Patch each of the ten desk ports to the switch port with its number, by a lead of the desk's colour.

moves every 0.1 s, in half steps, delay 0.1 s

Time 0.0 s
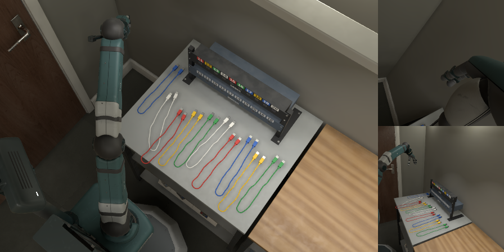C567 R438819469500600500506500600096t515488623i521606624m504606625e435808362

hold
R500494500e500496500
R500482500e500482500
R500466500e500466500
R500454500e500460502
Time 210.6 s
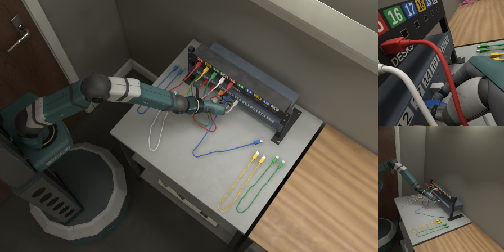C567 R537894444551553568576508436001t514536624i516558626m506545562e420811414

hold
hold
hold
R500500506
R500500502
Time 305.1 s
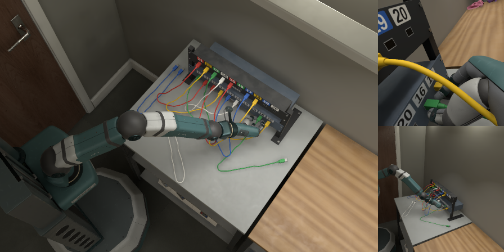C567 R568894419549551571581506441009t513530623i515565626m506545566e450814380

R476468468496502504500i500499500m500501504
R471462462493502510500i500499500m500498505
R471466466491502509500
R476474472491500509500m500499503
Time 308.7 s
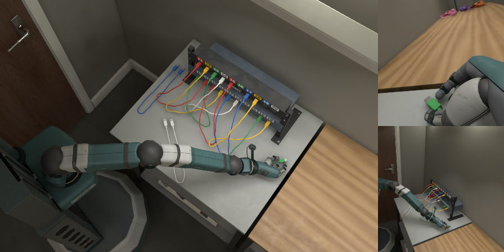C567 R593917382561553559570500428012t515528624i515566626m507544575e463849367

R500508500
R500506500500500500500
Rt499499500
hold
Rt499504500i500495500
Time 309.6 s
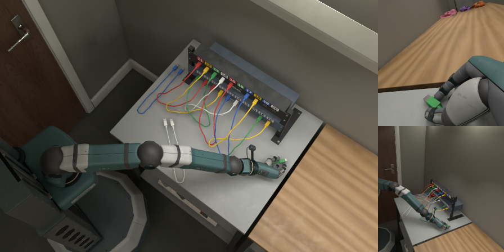C567 R593917381561553559570500428007t516531624i516562626m507544575e463850367

Rt500503499i501494498m500500499
Rt500510496i502489495m500500497
R500504502t500517494i502484493
Rt500517494m500500497
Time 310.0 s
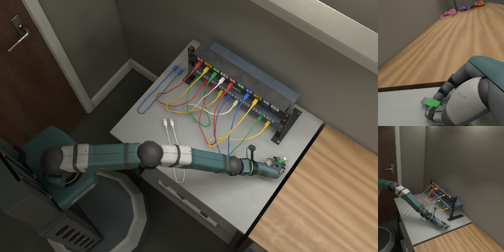C567 R593917382561553559570500428003t517533624i516558625m507544572e463850367

Ri502485494m500500497
Rm500500497
Rm500500497
Rm500500497
R498502500
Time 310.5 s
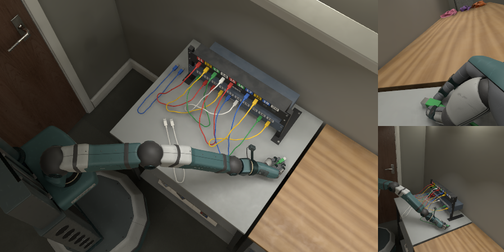C567 R593917382561553559570500428002t516534623i516558625m507544568e463850367

R492490503m500500497
R483476511500498500500
R468460522500496500500t501513496i502487495m500500497
R453452533500494500500t501507498i501492497
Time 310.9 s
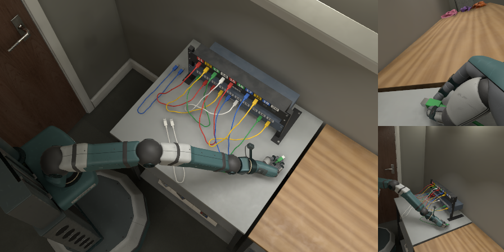C567 R591914383561553560570500429002t515534623i516558625m507544565e463845367

R441442542500494500500i501493498m500501498
R434432547500492500500t501508498i501491497
R434422545500492500500t502510497i502489496
R437416541500494502500t502512496i502487495
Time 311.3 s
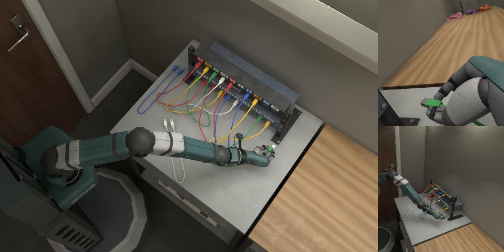C567 R577899392558552562574499432003t515534623i516559625m507545563e455820371

R439412539500494502500t502514496i503485495
R441410538500494500500t502516495i503484494
R443410540500494500500t502515495
R442412544500492502500t502515495i502483494
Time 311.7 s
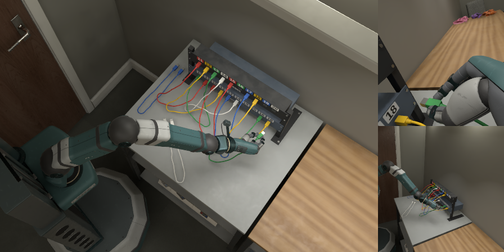C567 R566883398556552565576500435002t516535623i517558625m507545563e447806372

R442416550500492502500
R441422558500490500500
R441430568500488500500
R442444576502486500500
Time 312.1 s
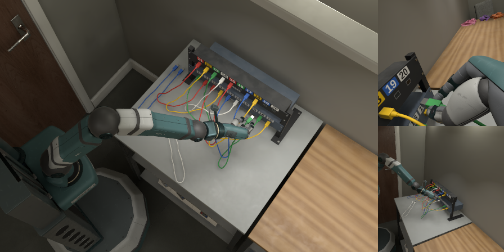C567 R552864411550552569581500441002t516535623i516558625m507545563e430790374

R445478584502486500500
R453512589500484502500t502513496i502486495
R468530578500486502500t502507498i502491497
R481534561500490500500t502505499i501493498
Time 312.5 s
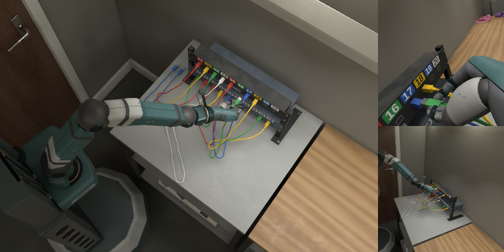C567 R543863426543552573586501449002t516534624i516558625m507545563e426787378

R497524544500494500500
R508512533500496500500
R507504519t501507498
hold
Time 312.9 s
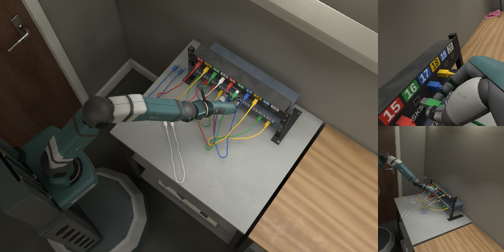C567 R542868434540552575588501453003t516533624i516559626m507545563e429790382

hold
R500500500500500500500t501508498i501491497
hold
hold
R502500502498498500500
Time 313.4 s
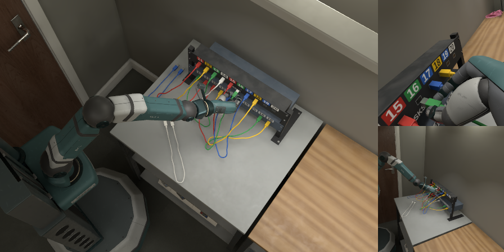C567 R542868434540552575588501453003t516534624i516559626m507545563e429791382

R506500504494498500500
R506500504494496500500
R506500502494498500500
R504500502496498500500
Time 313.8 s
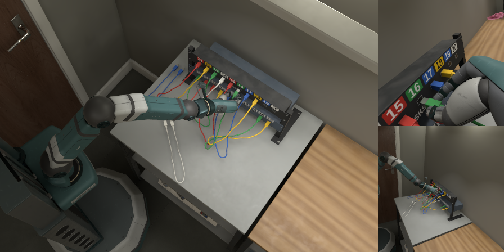C567 R543868435539555574589499454003t516534624i516559626m507545563e429791382

R504500502496498500500
hold
R504498502
R506498504
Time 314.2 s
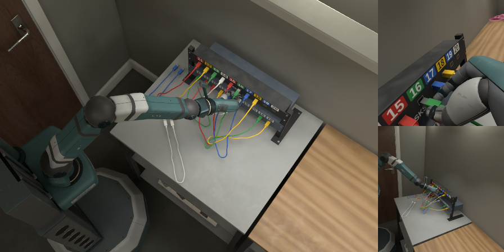C567 R544868436538556573590498455003t516534624i516559626m507545563e430792383

R504500504
hold
R500500502
R502500502
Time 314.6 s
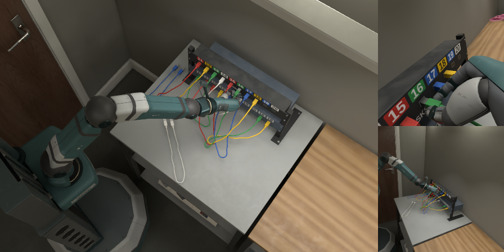C567 R544868436538556574590498456003t516534624i516559626m507545563e430792383

R504500504
R506500506
Rt502509498
R502502504498500500500t503511497i502489496
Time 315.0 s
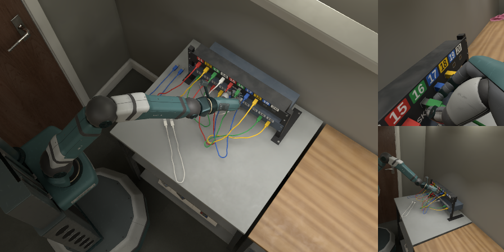C567 R545868437538556574590498456003t516534624i516558625m507545563e431792383

Rt503512497i502488496
R502500502500500500500t502514495i502486495
R502500504t503519493i504481492m500500501
R501500508t504531486i506470485
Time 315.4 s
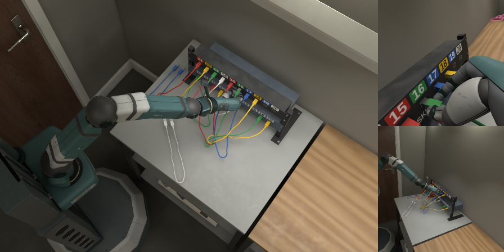C567 R545868437538556574590498456002t516534624i516558625m507545563e431792383

R501500512500498500500t505536481i507463478
R497500518t505536481i506462477
R496500522500496500500
R498502526t506535481i508462478m500500499
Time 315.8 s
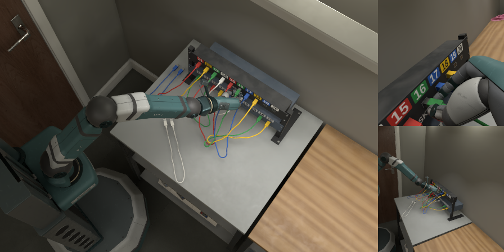C567 R545867437537556574590498456000t516536623i516558625m507545563e431792383

R500504530500496500500
R501502534
R507502539500496500500t504535481
R507504539
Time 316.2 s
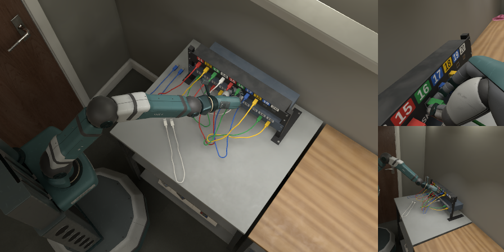C567 R546867439536556574590498457000t516537623i516560626m507545563e431793384

hold
hold
R501506516
R500506504498500500500
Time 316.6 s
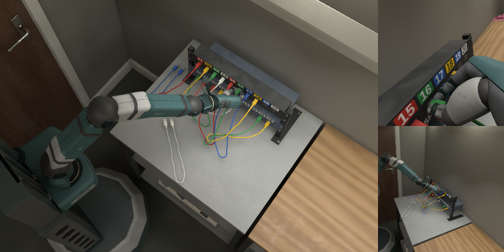C567 R546867439536556574590498457000t516537623i516559626m507545562e432794384

R500504504
R500504504500500500500
hold
R500504506
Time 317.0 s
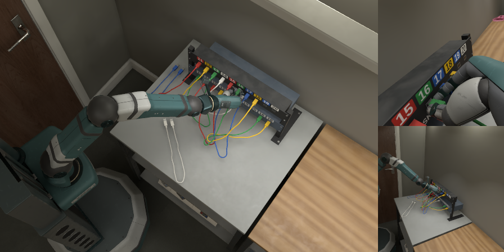C567 R546867439537556574590497457000t517537623i516559626m507545562e432793384

hold
Rt502527487i506470485
R499502510t501510497i502489497
R497502512t500499500i500501500
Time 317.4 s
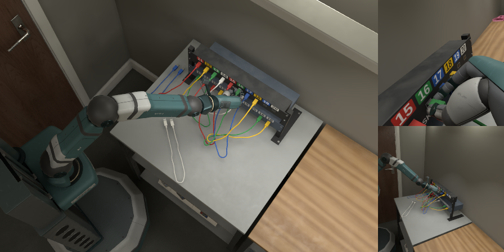C567 R546867439537556574590497457001t516536623i516559626m507545562e432793384

R490504495504502502500t500497500i499503500
R482506477506506502500t500496500i499503499
R480504470504506502500i500501499
R486500479t500499500
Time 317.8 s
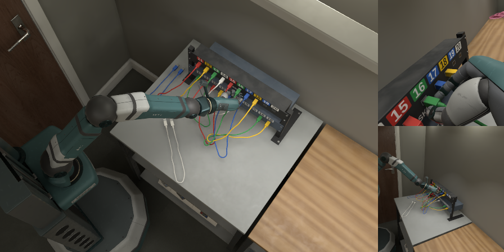C567 R543868435538555574589500454006t516533623i515563625m507545562e430791383

R495500492m500500501
Rt500499500m500499505
Rt499499501m500499504
Rm499499507
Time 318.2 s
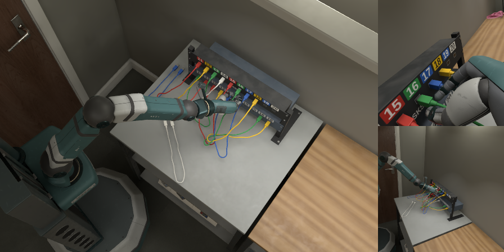C567 R543868434539555574589500454007t516532623i515563625m507544565e429791382

Rt499503501i500496500m499500508
R500500498t499504500
Rt500505500i501495500
Rt500505500i501495500m500500501
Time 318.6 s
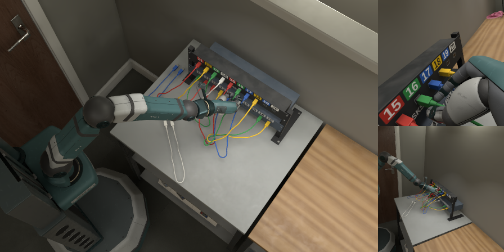C567 R543868434539555574589500454002t515535624i516560625m506544574e429791382

Rt500504500i500495500
Rt500504500i500495500
Rt500504499i500495499
Rt501514495i502486495m500500498
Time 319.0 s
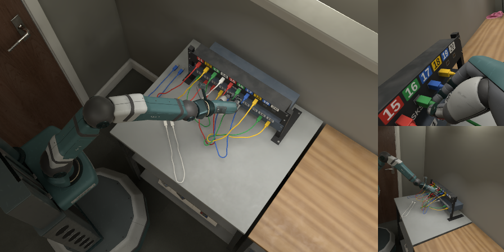C567 R543868434539555574589500454000t515538625i516557626m506544574e429791382

R499500508t502522491i504478490m500500497
R499500514502498500500t503525490i505475489m500500497
R498500520m500500497
R500500524500496500500m500500497
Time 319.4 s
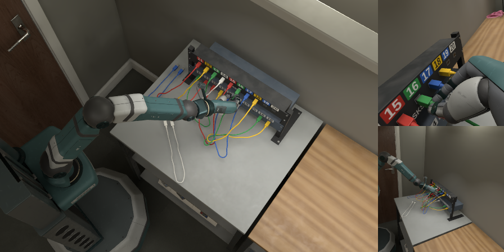C567 R542868434538555575589501454000t515540624i516556626m506544571e429791382

R506500531m500500497
R512502533500496498500i505475488m500500497
R512502531
R506502529m500500497
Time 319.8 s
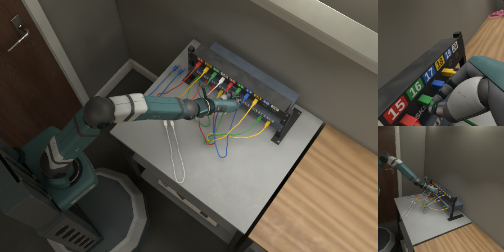C567 R543868436538555575589500455000t515540624i516555626m506544567e430791383

hold
R506504529m500500497
hold
hold
